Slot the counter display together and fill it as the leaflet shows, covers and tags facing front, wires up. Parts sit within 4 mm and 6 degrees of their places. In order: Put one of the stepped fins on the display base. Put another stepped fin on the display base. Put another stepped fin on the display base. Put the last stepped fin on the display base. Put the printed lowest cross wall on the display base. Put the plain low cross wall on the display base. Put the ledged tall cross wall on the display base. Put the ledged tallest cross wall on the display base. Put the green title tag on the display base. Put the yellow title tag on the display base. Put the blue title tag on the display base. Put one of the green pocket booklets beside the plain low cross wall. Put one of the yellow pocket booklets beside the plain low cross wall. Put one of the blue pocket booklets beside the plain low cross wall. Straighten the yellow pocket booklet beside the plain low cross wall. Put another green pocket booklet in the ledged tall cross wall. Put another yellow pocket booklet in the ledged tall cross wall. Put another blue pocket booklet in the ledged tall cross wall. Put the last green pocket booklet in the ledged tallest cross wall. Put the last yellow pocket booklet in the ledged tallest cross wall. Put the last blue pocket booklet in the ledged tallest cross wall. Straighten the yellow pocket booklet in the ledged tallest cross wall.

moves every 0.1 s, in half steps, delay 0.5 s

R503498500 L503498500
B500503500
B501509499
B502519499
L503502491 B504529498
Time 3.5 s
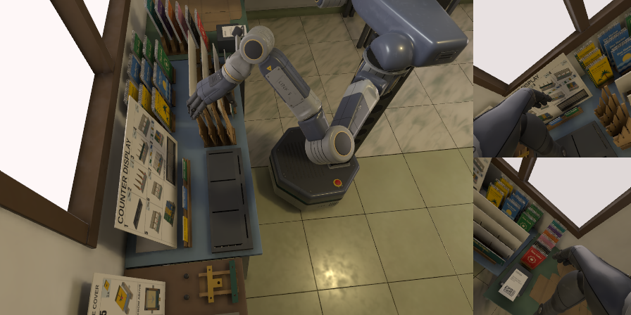C559 R504642559500600500401500484096t515488623i521606624m504606625r487607622l472604602e580645588 L481657386500600500599500516096t515512623i521394624m504394625r487393622l472396602e556651349

B505537497
B506545497
B506552497
B507557496
B508561495
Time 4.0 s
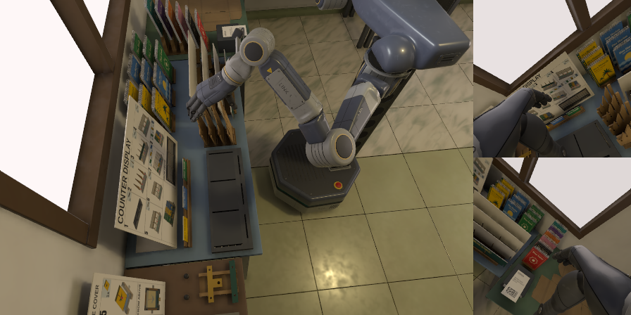C559 R504643555500600499401500484096t515488623i521606624m504606625r487607622l472604602e580645584 L481656382500600499599500516096t515512623i521394624m504394625r487393622l472396602e556651345

B508565495
B508567496
B508568496
B508567495
B508564495
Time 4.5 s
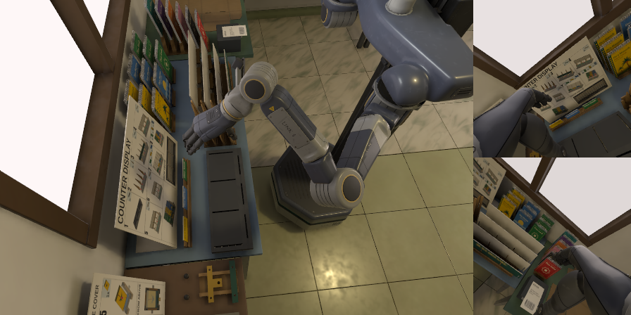C559 R507642528500600500401500485096t515488623i521606624m504606625r487607622l472604602e583645558 L481657355500600500599500515096t515512623i521394624m504394625r487393622l472396602e556651320

R503500500 B508561496
B507556496
B506550496
B505543497
B505535498
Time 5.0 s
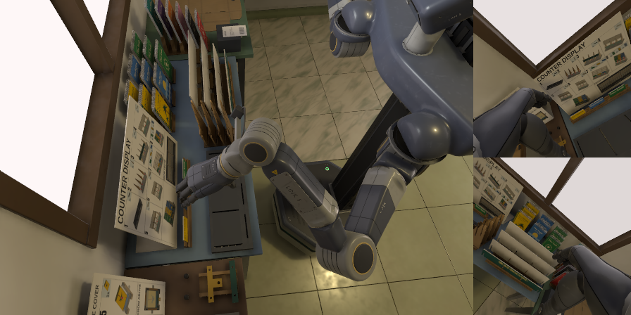C559 R509642492500600500401500487096t515488623i521606624m504606625r487607622l472604602e586645522 L480657320500600500599500513096t515512623i521394624m504394625r487393622l472396602e554651284

B504526498
B502517499
B500508500
hold
hold
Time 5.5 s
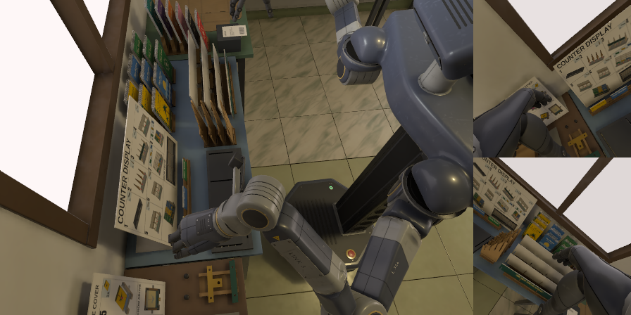C559 R511642465500600500401500488096t515488623i521606624m504606625r487607622l472604602e588645493 L479657293500600500599500511096t515512623i521394624m504394625r487393622l472396602e553651255

hold
hold
hold
hold
hold
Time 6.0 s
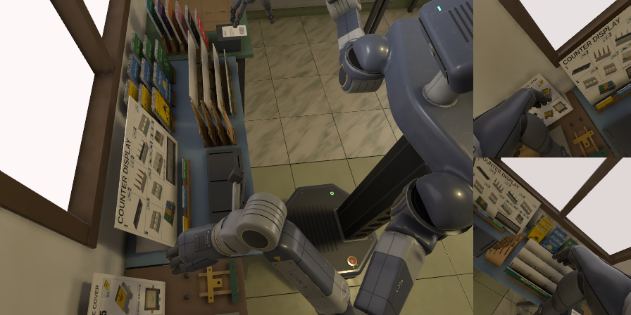C559 R511642460500600500401500489096t515488623i521606624m504606625r487607622l472604602e588645484 L479657288500600500599500511096t515512623i521394624m504394625r487393622l472396602e552651247

hold
R503502500 L503502500
R501514499e497514500 L501514499e499514501
R501528499e497528500 L501528499e499530501
R501536499e497536500 L501536499e500536500
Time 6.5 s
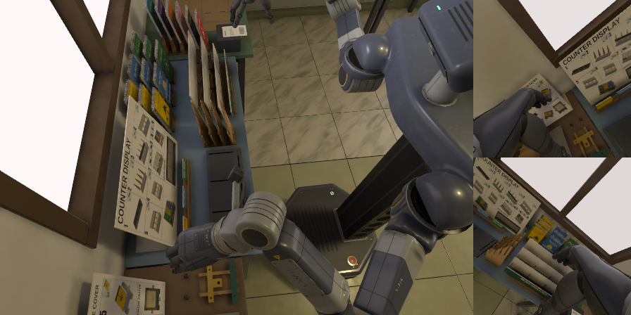C559 R511642460500600500401500489096t515488623i521606624m504606625r487607622l472604602e588645485 L479657288500600500599500511096t515512623i521394624m504394625r487393622l472396602e552651247

R501532499e497532500 L503532500e499534499
R504520498e497522500 L504520498e499524499
R504504498
hold
hold
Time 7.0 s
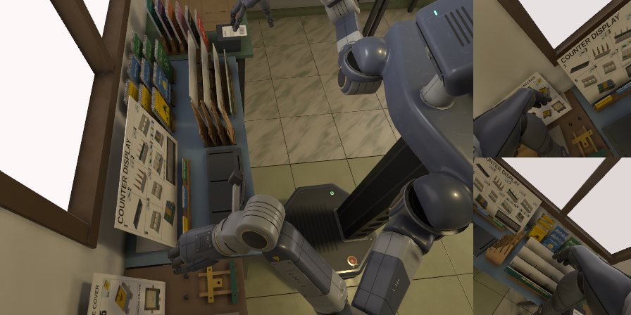C559 R511647460500600500401500489096t515488623i521606624m504606625r487607622l472604602e588648485 L479661288500600500599500511096t515512623i521394624m504394625r487393622l472396602e552654247

hold
hold
hold
Ri501500500r500492501l500499501
Ri502500500m501500500r500462496l502480507
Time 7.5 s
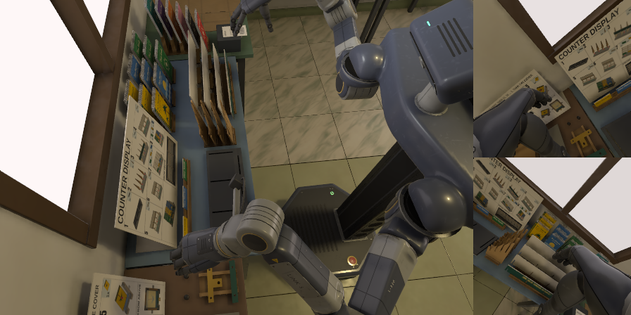C559 R511651460500600500401500489096t515488623i521606624m504606625r487607622l472604602e588653485 L479665288500600500599500511096t515512623i521394624m504394625r487393622l472396602e552659247

Rm502500500r502438471l505448498
Ri502500500m502500500r502448450l507438471
Rr503475452l505460452
Rr501496474
Rl500501483
Rr500500498l501500498
R498500496t500508501i500489501m500492500r500500499l500501498 L503500497
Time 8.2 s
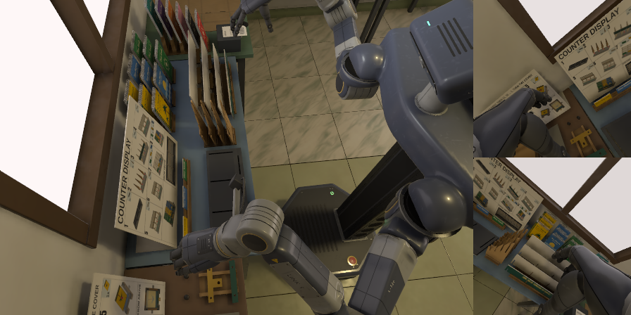C559 R511651460500600500401500489096t515488623i523605624m505606625r488552605l475564606e588653485 L479665288500600500599500511096t515512623i521394624m504394625r487393622l472396602e552659247

R490504490t500512501i500485501m500488500 L504502496504502501500
R478510482t500512501i500487500m500488500 L505506491507504501500
R471514475t500512500i500489500m500488500 L507508487510506501500
R465516470501500499500t500513500i500488500m500488500 L508508486511508500500
R460518467t500512500i500488500m500488500 L511510483513508501500
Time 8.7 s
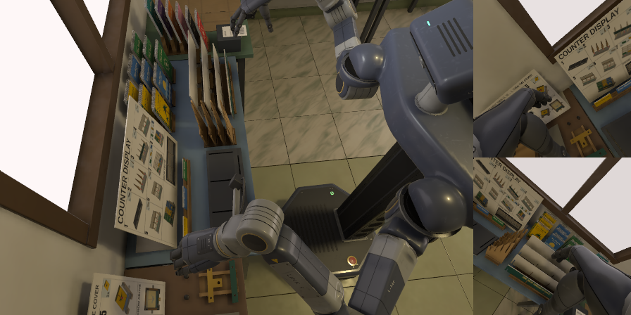C559 R511651460500600500401500489096t515488623i524605625m506606625r490540567l479538562e588653485 L479665288500600500599500511096t515512623i521394624m504394625r487393622l472396602e552659247

R458518466t500512500i500488500m500488500e466492495 L511514483514508503500
R457520467499500499500t500511500i500488500m500488500 L511514483516508501500
R457520467t500510500i500488500m500488500 L511512483514510500500
R457520467500502500500t500509500m500488500 L511512483514510500500
R458520466500502500500t500510500i500494500m500490500 L511514483516508501500
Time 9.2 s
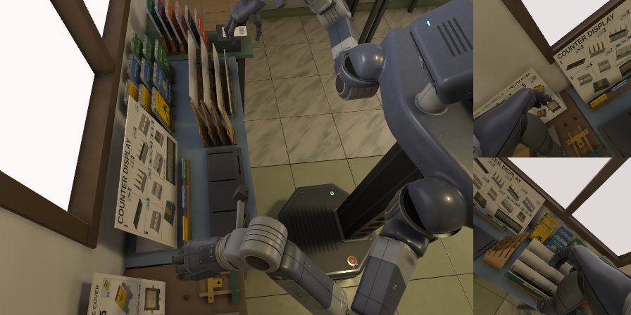C559 R503654454502600500401502489060t515509624i524582626m506585625r490540566l478539560e582653484 L481667286500600508600500506096t515512623i521394624m504394625r487393622l472396602e555663245

R458520466t500509500i500496500m500494500 L511514483514508503500
R457520467501500499500t500504500m500497500e456494485 L511514483514510503500
R457520467e459494485 L511514483516510501500
R457520467500500500500t500505499i499497499m500496499r500500499l501500499e460494484 L511514483514508500500
R458520468t500502500i499500500m500499500l501500500 L511514483513508501500
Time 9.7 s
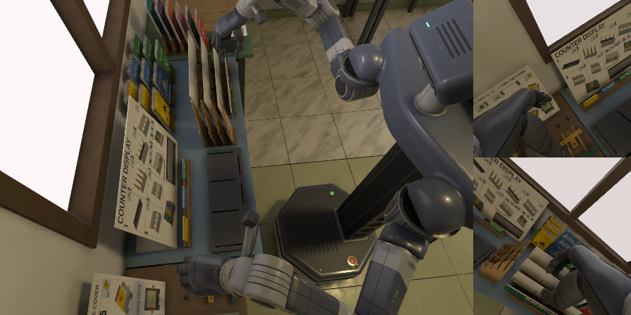C559 R490660445503600500401503489026t515524625i524565626m506566626r490540566l478539560e571652482 L483671282501598522600500497096t515512623i521394624m504394625r487393622l472396602e560672243

R458520468500500500500i500501500 L511516483514508503500
R460522467m500502500 L511516483516508501500
R458522468500502500500 L511516486514510500500
R458524468 L511518486513510501500
R458526468501500499500 L511518483514508503500e513518501
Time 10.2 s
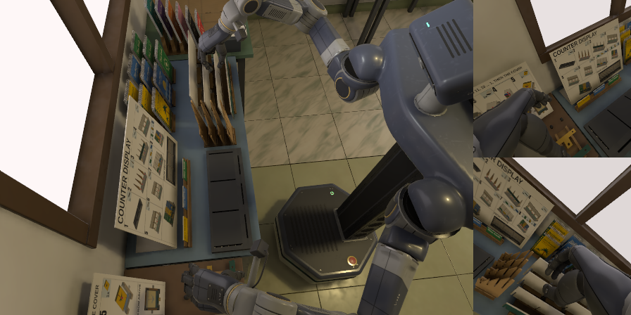C559 R478666436505600500401505489013t515532624i523560625m506560625r490540566l479539559e560651479 L485675277502594535599502489096t515512623i521394624m504394625r487393622l472396602e565680243

R461526468 L510516484514508503500e513516501
R465522472500500500500 L510516487513508501500
R470520477 L508514489511506500500
R476518482500500500500 L507512493508504500500
R483512486e481500485 L506510494506504500500
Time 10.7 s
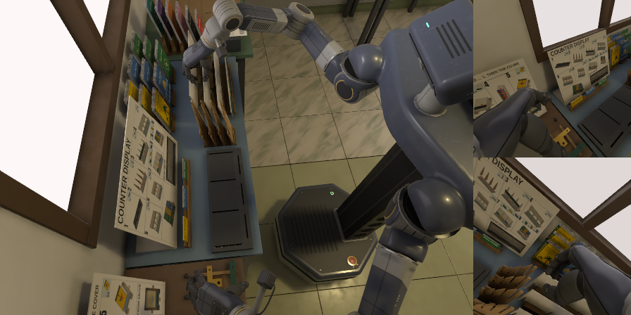C559 R466673427506600500401506490015t515532625i524562625m506562625r490540566l479539560e548652473 L488680274504588547598506481096t515512623i521394624m504394625r487393622l472396602e569687243

R491506492e491494492 L504506496
Re496498496
R501500501
hold
hold
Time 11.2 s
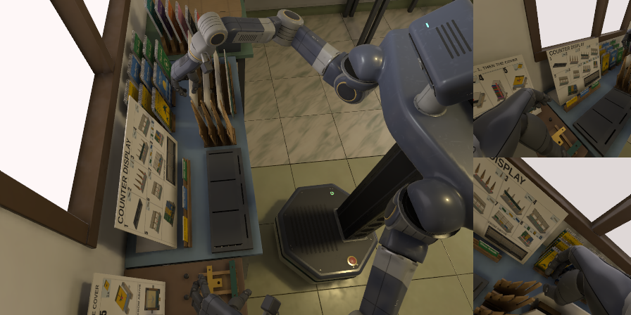C559 R457679421507600501401507490015t515532625i524562625m506562625r490540566l479539560e540653466 L489683271506583555597509476096t515512623i521394624m504394625r487393622l472396602e571692244

hold
hold
R506498500 L504498501
hold
hold
R501498501
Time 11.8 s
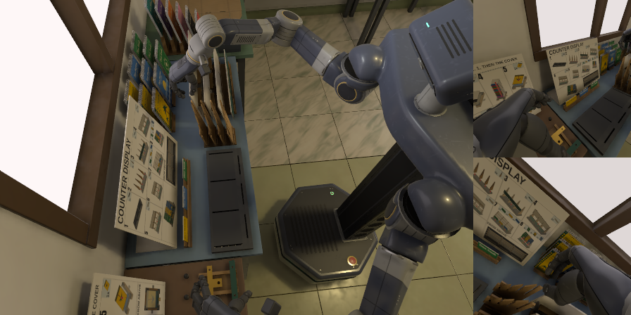C559 R455680420507600501401507490015t515532625i524562625m506562625r490540566l479539560e539653466 L490684270507583556597509476096t515512623i521394624m504394625r487393622l472396602e571692244

hold
R503500500
R503512500
R501526501
R501532501
R501532501500502500500
R504532501
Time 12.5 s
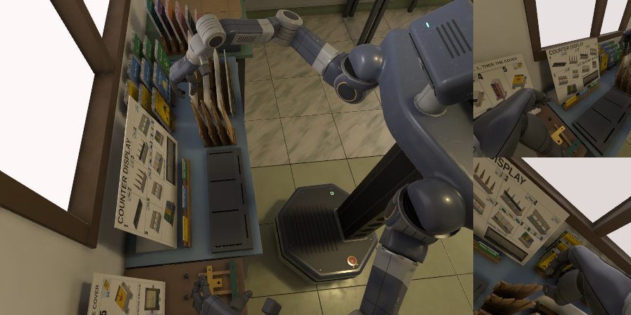C559 R456680420507600501401507490015t515532625i524562625m506562625r490540566l479539560e539653466 L490684270507583556597509476096t515512623i521394624m504394625r487393622l472396602e572692244

R507532501e504514504
R507532501e506512506
R507530501
R508528500
R507526501
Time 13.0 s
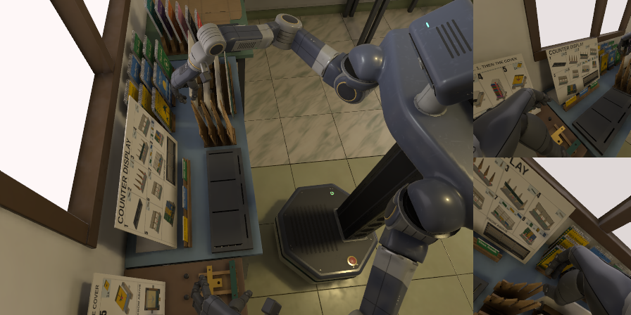C559 R456687420507600501401507491015t515532625i524562625m506562625r490540566l479539560e539657466 L490684270507583556597509476096t515512623i521394624m504394625r487393622l472396602e572692244

R507518501
hold
hold
hold
Rt500506500i500495500m500495500
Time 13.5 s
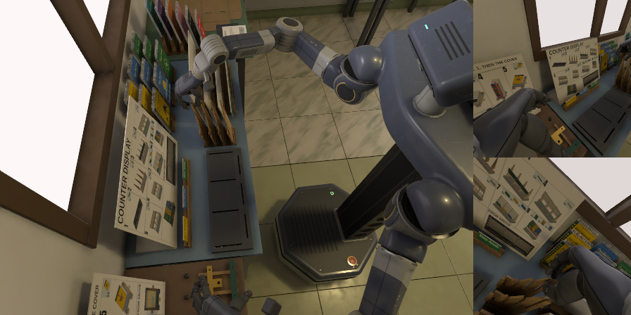C559 R457696420507600501401507491015t515532625i524562625m506562625r490540566l479539560e541661468 L490684270507583556597509476096t515512623i521394624m504394625r487393622l472396602e571692244

hold
Rt500506500i500495500m500495500
Rt500505500i500495500m500495500
Rt500505500i500495500m500495500
Rt500500499i500494500m500497500
Rt501508497i499497498m500498498l500500499
Rt501516494i498495497m500496497r500500497l500500497
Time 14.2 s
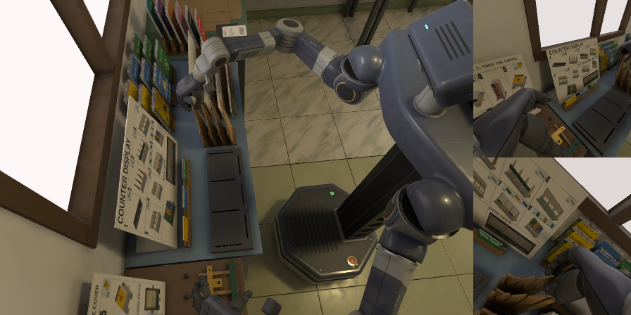C559 R458697420507600501401507491007t515536625i524558626m506558625r490540566l479539560e542663468 L490684270507583556597509476096t515512623i521394624m504394625r487393622l472396602e571692244

Rt502521492i498494496m500494496
Rt502518493r500500497l501500497
Ri498492497r500500497l501501498
Rm499492497l501501498
Rr500500497l500500498
